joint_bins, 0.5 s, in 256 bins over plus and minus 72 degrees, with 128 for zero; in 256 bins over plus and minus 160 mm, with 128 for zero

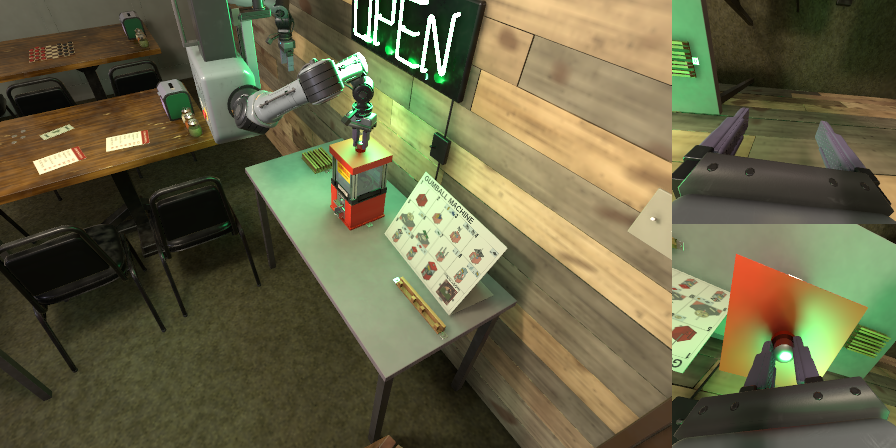R joints -30 130 38 124 -70 27 116, 399 -311 1068, 0 0 -100, -58 81 0, 27. L joints -12 123 4 107 -71 28 117, 395 506 1059, 0 0 -100, 0 100 0, 94. Torso joints 388. Base. Camera -184 -1399 1854, 29 66 -70, 91 -41 0

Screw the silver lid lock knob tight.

126 127 132 128 125 127 213 52 128 128 128 128 128 128 128 255 128 128 128 128
